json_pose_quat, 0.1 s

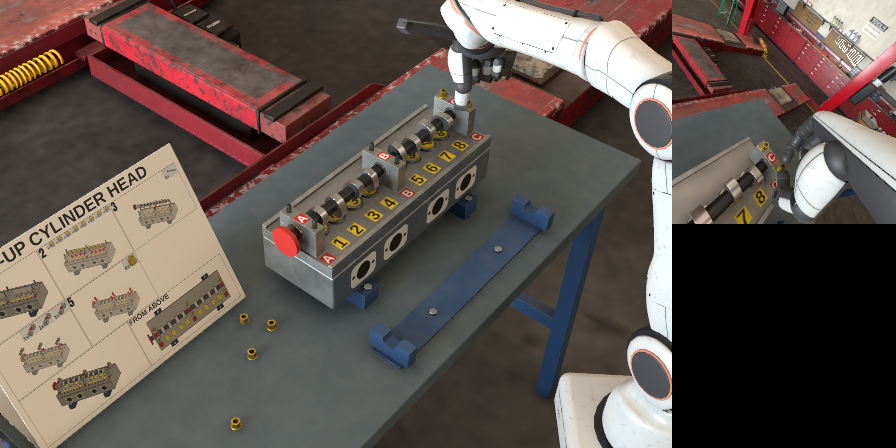R 338 -571 210, 0 -1 -100, -27 -96 0, 4, tips 22 48 154, 25 83 157, 9 64 89, -14 61 80, -31 59 72. Base. Camera 478 805 1178, 5 -73 -68, -100 -7 0
{"arm": {"position": [0.338, -0.571, 0.210], "rotation": [0.003, 0.991, -0.134, 0.002], "gripper": 0.004, "thumb": [0.022, 0.048, 0.154], "index": [0.025, 0.083, 0.157], "middle": [0.009, 0.064, 0.089], "ring": [-0.014, 0.061, 0.080], "little": [-0.031, 0.059, 0.072]}, "base": [0.000, 0.000, 0.000]}

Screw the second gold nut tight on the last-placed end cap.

{"arm": {"position": [0.364, -0.537, 0.223], "rotation": [0.002, 0.995, -0.100, -0.001], "gripper": 0.017, "thumb": [0.023, 0.039, 0.155], "index": [0.025, 0.093, 0.156], "middle": [0.009, 0.062, 0.098], "ring": [-0.014, 0.059, 0.085], "little": [-0.031, 0.057, 0.077]}}
